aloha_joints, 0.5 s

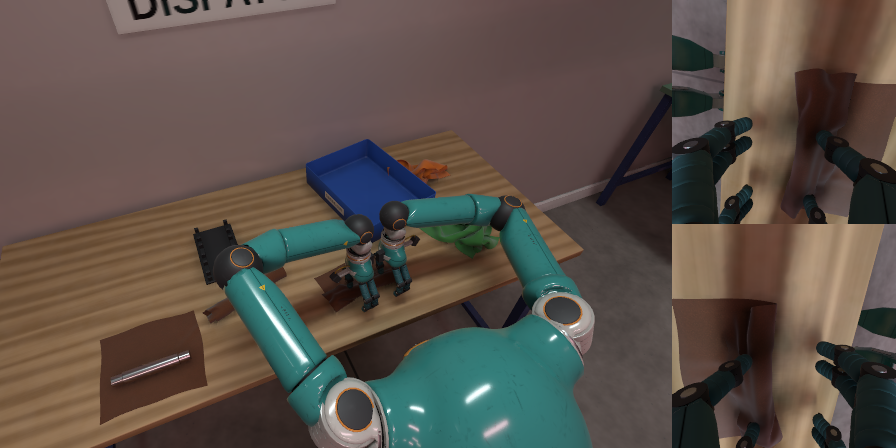R joints 101 47 -63 107 95 -99 -106, 429 -61 46, -9 -2 -100, -98 -16 9, 70, tips 0 -44 145, 12 43 147, -12 43 147. L joints 124 50 -91 109 -71 76 91, 415 41 48, -10 -2 -99, 98 16 -10, 70, tips 0 44 146, 12 -42 147, -12 -43 147. Torso joints 411. Base. Camera -138 345 977, 64 -27 -72, -38 -93 1
[2.159, 0.869, -1.592, 1.902, -1.241, 1.321, 1.584, 0.56, 0.000, 0.044, 0.146, 0.012, -0.042, 0.147, -0.012, -0.043, 0.147, 1.771, 0.816, -1.107, 1.876, 1.651, -1.729, -1.848, 0.55, 0.000, -0.044, 0.145, 0.012, 0.043, 0.147, -0.012, 0.043, 0.147, 0.411, 0.000, 0.000, 0.000]

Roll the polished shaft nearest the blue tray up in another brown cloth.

[2.170, 0.872, -1.584, 1.958, -1.240, 1.313, 1.637, 0.56, 0.000, 0.044, 0.146, 0.012, -0.043, 0.147, -0.012, -0.044, 0.147, 1.765, 0.832, -1.097, 1.941, 1.665, -1.731, -1.799, 0.55, 0.000, -0.044, 0.145, 0.012, 0.043, 0.147, -0.012, 0.043, 0.147, 0.411, 0.000, 0.000, 0.000]
